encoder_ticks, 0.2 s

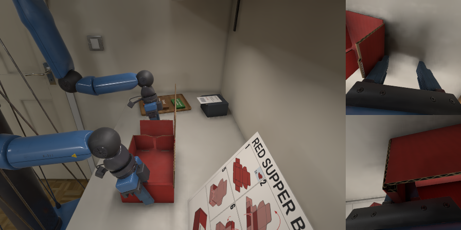R joints -7 4 93 -1 -72 3, 549 -160 24, 41 3 -91, -8 100 0, 14. L joints 4 5 94 10 -87 2, 512 206 25, 21 -16 -96, -8 98 -18, 64. Torso joints 803. Base. Camera 657 -509 518, -9 86 -51, 100 10 -1
1963,2092,3102,2032,1226,2081,14,2092,2101,3119,2163,1059,2076,64,803,0,0,2048

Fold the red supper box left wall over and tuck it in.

1962,2087,3097,2034,1246,2081,10,2042,2114,3095,2067,1054,2114,65,803,0,0,2048
